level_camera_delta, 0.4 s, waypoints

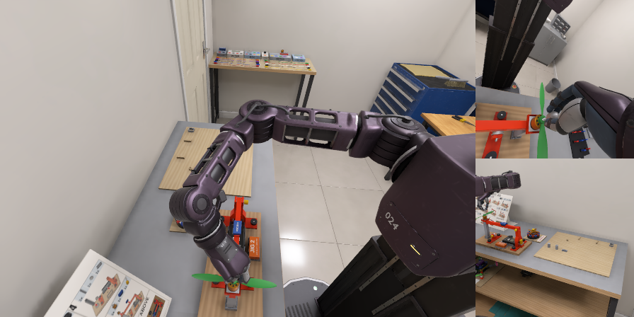R 14 514 202, 0 100 0, 81 -1 -59, 10, tips 11 26 105, 20 47 105, 5 51 105, -8 36 47, -18 35 43. Base. Camera 1614, 3 66 75, 100 -4 0

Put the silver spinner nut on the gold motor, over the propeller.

R500510496500495500490t500505498i500500501m500496498r500499502l501500501 B500499500
